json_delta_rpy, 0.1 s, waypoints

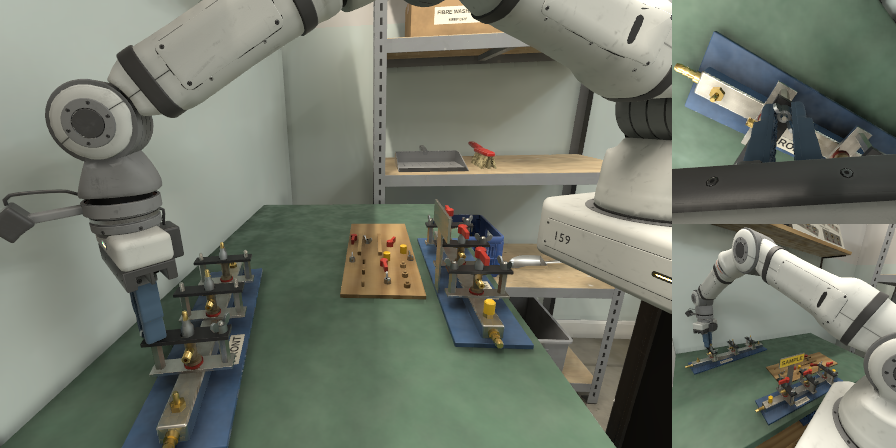R 766 -14 92, 0 -1 -100, 47 -88 1, 12. Base. Camera 643 373 320, -23 -92 -31, -97 25 -3

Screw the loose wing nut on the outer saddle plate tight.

{"arm": {"position": {"x": 0.1, "y": 0.3, "z": 0.1}, "rotation": {"roll": 0.0, "pitch": 0.0, "yaw": -0.9}, "grip": 0.00}, "base": {"forward": -0.6, "left": 0.0, "turn_left": 0.0}}
